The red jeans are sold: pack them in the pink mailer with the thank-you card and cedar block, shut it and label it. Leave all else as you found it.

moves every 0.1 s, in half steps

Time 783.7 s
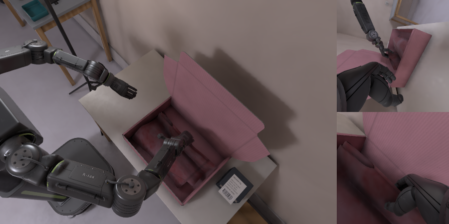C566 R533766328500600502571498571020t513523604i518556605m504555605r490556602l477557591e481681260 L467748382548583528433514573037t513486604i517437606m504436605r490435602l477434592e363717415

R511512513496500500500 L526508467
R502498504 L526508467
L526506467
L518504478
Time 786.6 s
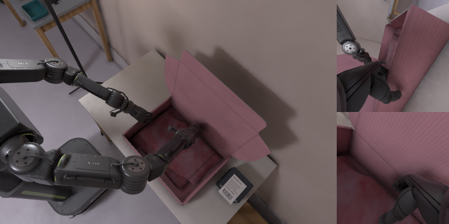C566 R544768338500600500571500571071t512497604i518581605m503580605r489580602l477579590e483686275 L489770358548583528433514573015t513477604i517450606m504448605r489447602l477447592e386719392

R451462460502504499500t500495500i500505500m500507500r500507500l500506497 Lt500496500i500506500m500505500r500505500l500505500
R442480451502506499500t500498500i500502500m500503500r500504500l500505498 Lt500495500i500502499m500505500r500505500l500505500
R438500446502506499500t500495499i500505499m500506500r500506500l500506497 L496498502502500499500t499495500m500506500r500506500l501500500
R438516446502506499500r500505500l499505497 Lt500499500i500501499m500502500r500501500l501500500
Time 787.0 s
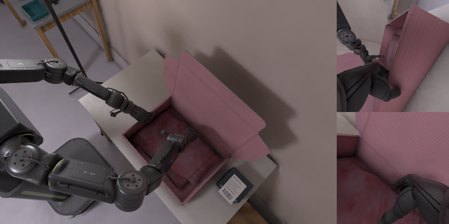C566 R537764331501600501572499569080t512493604i518585606m503585605r489586602l477584588e481680262 L489769358548583528433514573008t513473605i517453606m504452606r489451603l476451592e386719392

R443532452 L496500502t500495498i500506499m500501499r500502499l501501500
R452540461500502500500r500501500 Lt501490497i500508498m500502498r501504499l500501500
R463544471 Lt501487495i499509497m500503497r501503499
R471542478 Lt501487496m500503498r501503499l500501500
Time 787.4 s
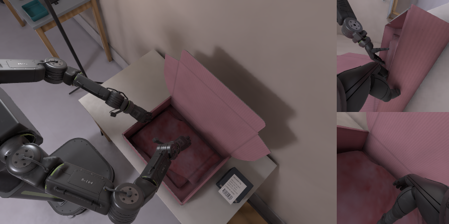C566 R528770323501600501574498567081t512490603i518589604m503589605r489590602l477585587e478683254 L489770358548583528433514573006t513473604i518455606m503453605r489452603l477451592e386719392

R479538486 Li499508498m500503499r500503499
R487532491
Ll501502499
R496510500
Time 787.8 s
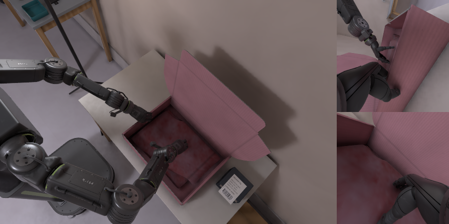C566 R526776321501600501574498567081t512490603i518589604m503589605r489590602l477585587e478686254 L489770358548583528433514573006t513472604i517455606m503453605r489452603l477451592e386719392

hold
hold
Rt501500500 Lt502487496r501504498l500501500
Rm500501501
R492500506t501500500 L490498507
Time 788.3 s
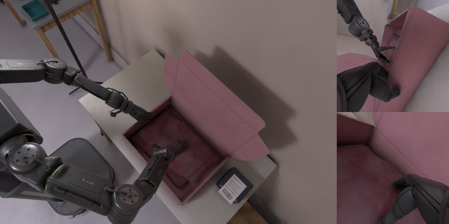C566 R526776321501600502574498567081t512489603i518589604m503589605r489590602l477585587e478686254 L489770358548583528433514573006t513473604i517455606m503453605r489452603l477452592e386719392

R479500517 L478498518
R461502530 L460500533
R443502544m501501500 L444500545
R430500557 L431500559
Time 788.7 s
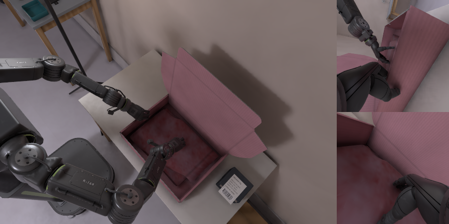C566 R521776325502600502574498567081t512490603i518589604m503591605r489590602l477585587e478687254 L484769362548583528433514573006t513472604i517455606m503453606r489452603l477452592e382720397

R419500567 L419500567
R415500571 L416500573
R411500573m501498500 L412500575
R410500571e511518544 L412500575
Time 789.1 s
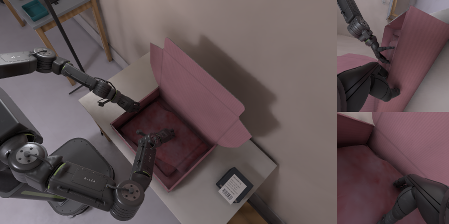C566 R508776336502600501574498567081t512489603i518589604m504591605r489590602l477585587e479691258 L471769373548583528433514573006t513472604i517455606m503453606r489452603l477452592e369721408

R410500571 L410500576
R411500573m500498501 L410500576
R411500573t502500500 L410500576
R411500573 L410500576
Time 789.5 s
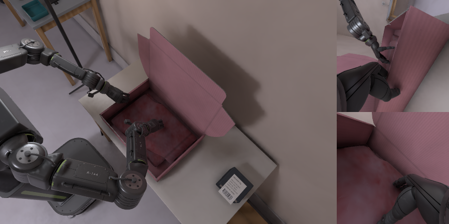C566 R494776348502600501574498567081t512489603i518589604m504591605r489590602l477585587e480694266 L457769385548583528433514573006t513472604i517455606m503453606r489452603l477452592e354718418

R411500573e503528570 L409500574
R411500573m500498500e500528576 L409500574i500509496r500504498l502502499
R411500573m500497500e497528580 L410500576
R411500573e492530582 L408500576
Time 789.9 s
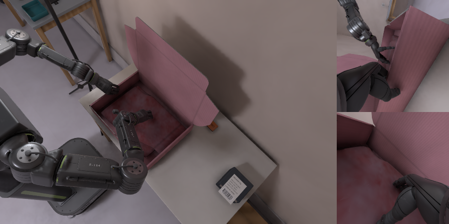C566 R480776360502600502574498567081t513489603i518589604m503590605r489590602l477586587e480699278 L443770397548583528433514573005t513472604i518455606m503453606r489452602l477452592e340712425

R413500572t500501500e488530584 L408500576r501503499l501500500
R413500572e483530587 L410500576
R413500572t500502500m501499501e479528588 L410500576
R410500571t500501500e473530589 L409500574
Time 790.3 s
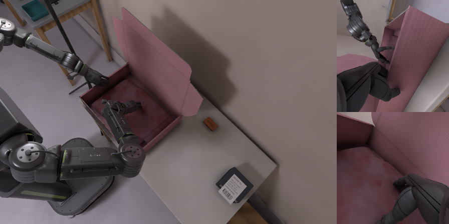C566 R465776373502600501574498567081t513490603i518589604m503589605r489590602l477586587e478704293 L429770409549583528434514573005t513471604i519454606m503452606r490451603l478451592e329701430

R410500571t500499500m501500500e466528590 L410500576
R416500568e462528586 L412500575t502490497m500505498r500504498l500501500
R421500566e460524582 L416498573e498404514
R430500557e461520570 L425498564e489434505
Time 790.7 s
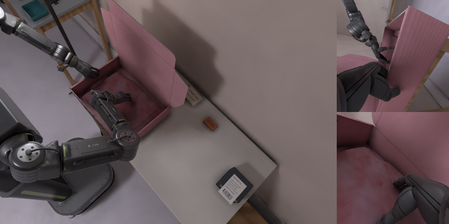C566 R451776385501600501574498567081t513489603i518589604m504590605r489590602l477586587e472709307 L415770421549583528434514573005t513471604i519454606m503453606r489452602l477451592e326684434

R441500547t499500500e465516560 L436498552e483460502
R456496533e475506544 L453500536t501495499i499505499m500502499r500502499e484476499
R476490519m499499501e489494528 L472500520t500499500i500499500m500499500r500500501l500499500e491488500
R490482507e500482518 Lt500501500r500499500e498496501
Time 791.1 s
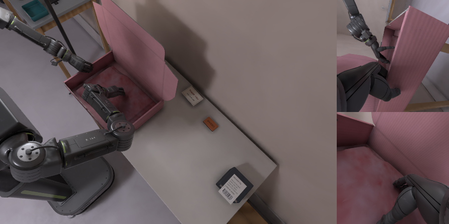C566 R443776392502600501574498567081t513489603i518589604m504589605r489590602l477587586e468710316 L406770429549583528433514573007t513472605i518454607m503452606r489451603l477451592e323679434

R498478501m499500500e506474513 Lt500501500i500498500m500498500r500498500l500498500
R501476497e508472512 Lt500500499i500501500m500501500r500501499l501500500
R501478497e509472509 Lt500501500i500501500m500500499r500500499l500499500
R499482498m500501500e508476507 Lt500506500i500494499m500493499r500495499l500495500
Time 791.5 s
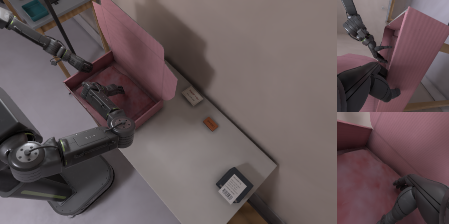C566 R443772392501600501574498567081t512489603i518589604m503589605r489590602l477587586e469706317 L406770429548583528433514573009t513472604i519451607m503450606r489449603l477449592e322679434

R499488498 Li500486499m501491499r500492499l500494499
Lt500504500i500486498r501493499l500492499
Li499496499m500498500r501497500l500496500
Li499503499m500501500
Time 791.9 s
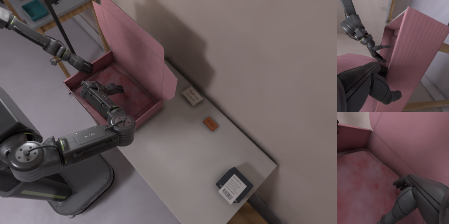C566 R442771392501600501574498567081t512489603i518589604m503590605r489590602l477587586e469704318 L405770429548583528433514573025t513478604i518439605m503442605r489442602l477441591e322679434

Lr500501501
Li500502500
Lr500501500
R503500496 L503498496
R504500496 L504498494
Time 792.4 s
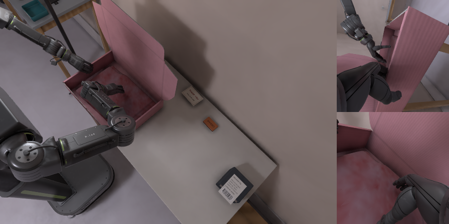C566 R443771392501600501574498567081t512489603i518589604m503590605r489590602l477587586e469704318 L406770429548583528433514573022t513478604i518443605m503443605r490443602l477441592e322679434

hold
hold
hold
R500456496e513454509 L497460499t500503500i500498500m500498500r500497500l500498500e486474498
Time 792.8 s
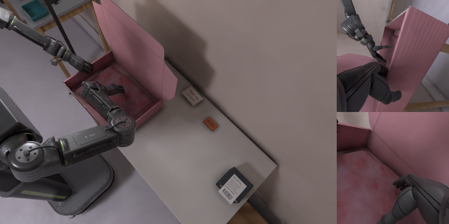C566 R443771392501600501574498567081t512489603i518589604m503590605r489590602l477587586e470704318 L406770429548583528433514573022t513478604i518443605m503443605r490443602l477441592e322679434

R505418493503500501500e525408514 L494422501498498501500t500504500i500497500m500496500r500496500l500497500e467450496
R524398477506500504500e541380493 L475400508497494499500t500505500i500496500m500495500r500495500l500495500e435444490
R543410461511502508500t500501500m500499500e547386459 L454404516494490496500t500503500m500497500r500498500l500497500e412460475
R562426445515502513500e553412418 L437414522491488495500t500503500i500497500m500498500r500498500l500497500e387486465
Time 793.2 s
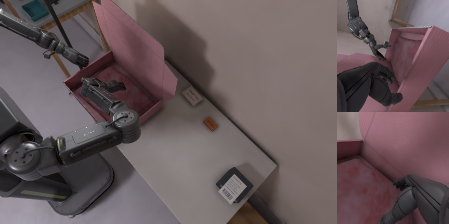C566 R446758389500600505574497567081t513489603i518589604m503590605r489590602l477587586e475688317 L402756430548583528431515571031t513482604i518439605m503439605r490438602l477437592e313671432

R574438437519502515500e551440386 L427422527489486496500m500498500r500498500l500498500e377506449
R584450427522502518500e547464356 L416430533487482497500i500498500
R596462419525502519500r500499500e535482336 L407438537487480495500t500502500i500498500m500498500r500498500l500498500
R602468414528502520500e521488325 L399444539487478495500
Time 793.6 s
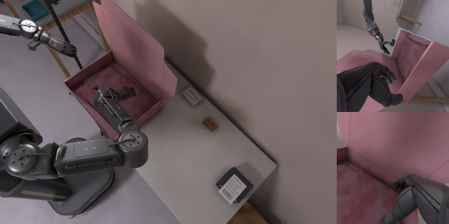C566 R462748377489598519575496566081t513490603i518589604m503589605r489589602l477587586e483680294 L387742437548583527425523562036t513485604i518436605m503436605r490436602l477434592e291674422

R600474417528502520500e504492333 L395446541487478495500t500502500m500498500r500498500l500498500e391560406
R571482440521502514500 L392448542485476496500i500499500m500499500e415542413
R538488468 L390446543485476496500t500502500i500499500m500499500
L391446545485478496500t500501500m500499500r500499500
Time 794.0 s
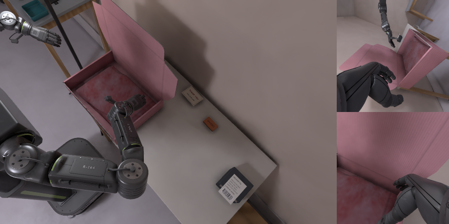C566 R473745368482594530576495565081t513490603i518589604m503589605r489589602l477587586e483679272 L370733443547584526418530549039t513487604i518435605m503435605r490435602l477433592e274683406

L396448542487480495500
L424462531489486496500
R499500498 L458478514495492498500
hold
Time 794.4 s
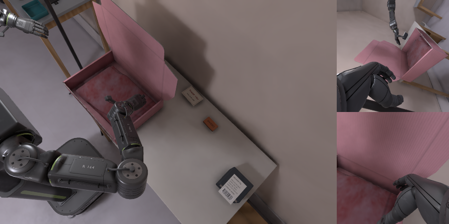C566 R472745368482594530576495565081t513490603i518589604m503589605r489589602l477587586e483679272 L358728448547585525415534541040t513487604i518435605m503434605r490434602l477433592e268685398

hold
hold
hold
B501496500
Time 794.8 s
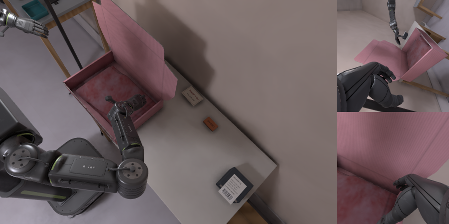C566 R473745368482594529576495565081t513490603i518589604m503589605r489589602l477587586e483679272 L358728449546585525415534540040t513487604i518435605m503434605r490434602l477433592e268685397

B504486499
B508471498
B511457497
B514447496
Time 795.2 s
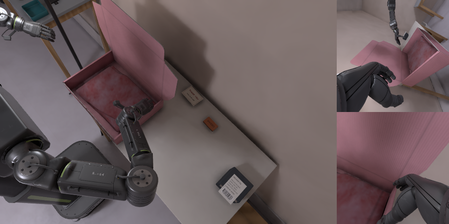C566 R484745361482594529577495564081t513490603i518589604m503589605r489589602l477587586e492679265 L370728442547585525416535541040t513487604i518435605m503434605r490434602l477433592e278685392

B515443496
B515443496
B514449496
B511458497
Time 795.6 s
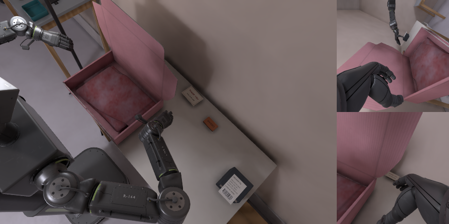C566 R506745346482594530577495563081t513490603i518589604m503589605r489589602l477587586e513679252 L393727429547585524416534542040t513487604i518435605m503434605r490434602l477433592e300685381

B508472498
B504487499
B507494499
B518490498
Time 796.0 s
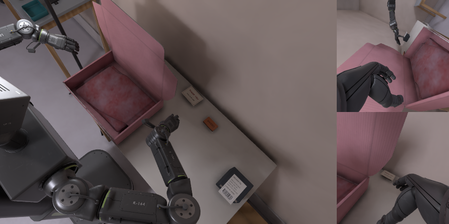C566 R511745343482594530578494563081t513490603i518589604m503589605r489589602l477587586e520679248 L399727426547585524416534542040t513487604i518435605m503434605r490434602l477433592e307685377

B533480497
B543473496
B547470495
B546471495
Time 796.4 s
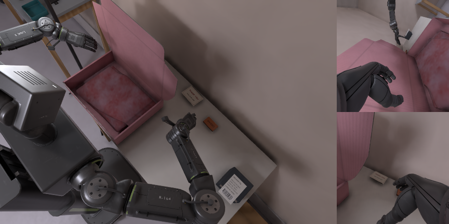C566 R535746346482594530578495562081t513490603i518589604m503589605r489589602l477587586e538679250 L423728431547585523417534543040t513487604i518435605m503434605r490434602l477433592e327685383

B539475496
B527483497
B512492499
hold
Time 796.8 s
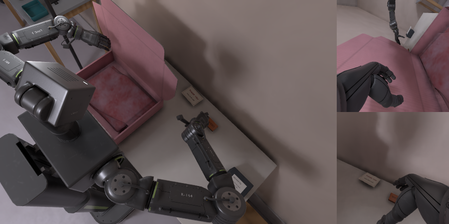C566 R546745348482594530579495561081t513490603i518589604m503589605r489589602l477587586e552679251 L435728433547585523417534544040t513487604i518435605m503434605r490434602l477433592e341685385

hold
hold
hold
hold
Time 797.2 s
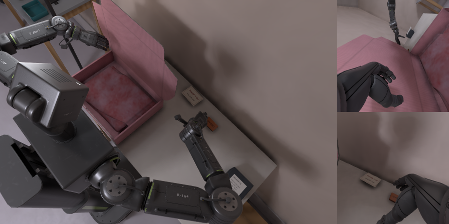C566 R544745348483594530579495561081t513490603i518589604m503589605r489589602l477587586e551679251 L433728433547585523417534544040t513487604i518435605m503434605r490434602l477433592e341685385

hold
hold
hold
R525504519503500501500
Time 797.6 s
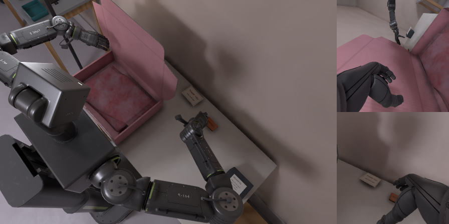C566 R544745348483594530579495561081t513490603i518589604m503589605r489589602l477587586e551679251 L433728433547585523417534544040t513487604i518435605m503434605r490434602l477433592e341685385

R548512543506500504500
R552522568509500505500
R534530582509500505500
R514536591509500505500e502528586
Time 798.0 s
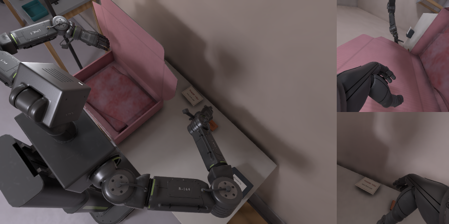C566 R552749360480592534579494561081t513490603i518589604m503589605r489589602l477587586e552681259 L433728433547585523417534544040t513487604i518435605m503434605r490434602l477433592e341685386

R501538597509500505500e497532597
R497540602509500505500e491538598
R493542604511500504500e483544602
R491542605511500504500
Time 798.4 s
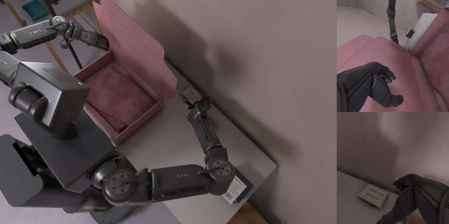C566 R552755375478590538579494562081t513490603i518589604m503589605r489589602l477587586e551686275 L433728433547585523417534544040t513487604i518435605m503434605r490434602l477433592e341685385

R491542605511500504500
R491542605509500505500
R491540598509500505500
R493528571
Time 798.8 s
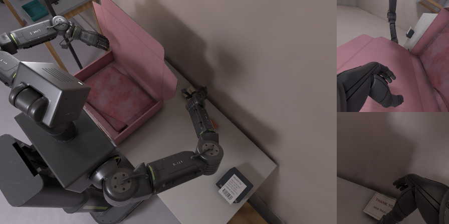C566 R550763395474587542578493562081t513490603i518589604m503589605r489589602l477587586e546694291 L433728433547585523417534544040t513487604i518435605m503434605r490434602l477433592e341685385

hold
hold
hold
hold
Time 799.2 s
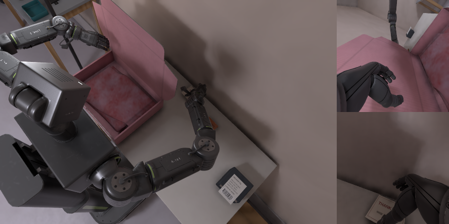C566 R550764398474586543579492561081t513490603i518589604m503589605r489589602l477587586e543696296 L433728433547585523417534544040t513487604i518435605m503434605r490434602l477433592e341685385

hold
R501524502
R502548504
R502562504
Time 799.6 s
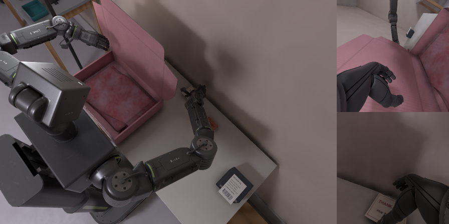C566 R550769398474587543578492562081t513490603i518589604m503589605r489589602l477587586e542698297 L433728433547585523417534544040t513487604i518435605m503434605r490434602l477433592e341685385

R501560502 L501498497
R499556498e475534517
R498550496
R500534496
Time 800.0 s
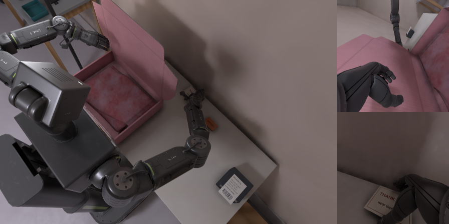C566 R550778399474586543578492562081t513490603i518589604m503589605r489589602l477587586e538705299 L433728433547585523417534544040t513487604i518435605m503434605r490434602l477433592e341685385

hold
R501502497
Rt500508502i499497501m500497500r500497500l500497501
Rt500510502i499495501m500495500r500495500l500496502
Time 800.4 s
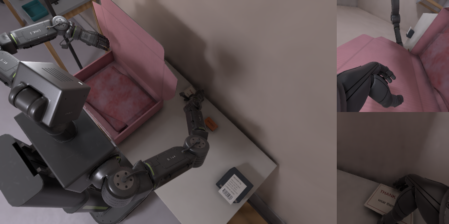C566 R550779399475586543579492561081t513491603i518588605m503588605r489588602l477586587e537706300 L433728433547585523417534544040t513487604i518435605m503434605r490434602l477433592e341685385

Rt500509501m500495500l500495502
Rt500505500i500496500m500495500r500495500l500495502
Rt500504500i500496500m500495500r500495500l499499500
Rt500499500i500496500m500495500r500495500
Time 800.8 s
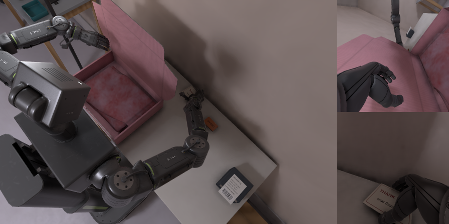C566 R550779399475587543579492561070t513499604i517582605m503582605r489582602l478578590e537706300 L433728433547585523417534544040t513487604i518435605m503434605r490434602l477433592e341685385

Rt499499500i500496500m500499500r500495500
Ri500496500m500501500r500501500
Ri500496500r500502500
Ri500496500
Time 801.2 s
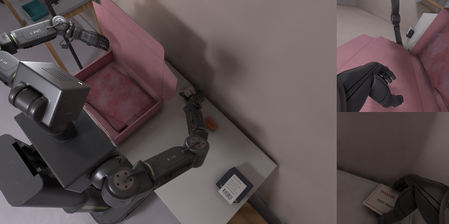C566 R550779399475587543579492561070t513497604i517576605m503582605r489581602l477578591e537706300 L433728433547585523417534544040t513487604i518435605m503434605r490434602l477433592e341685385

Ri500496500
Ri500496500
Ri500496500
Ri500496500
